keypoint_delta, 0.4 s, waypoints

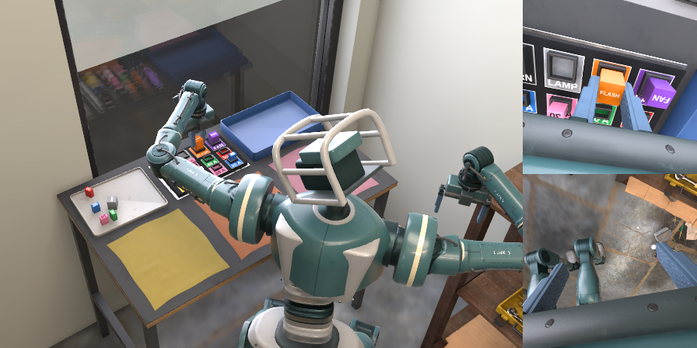R 606 1340 1222, 0 100 0, 95 0 -31, 110. L -170 1432 1614, 0 100 0, 81 0 59, 27. Base. Camera 1493, 2 70 71, 100 -3 0

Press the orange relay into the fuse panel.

L500508500478500484521500516 B500500500
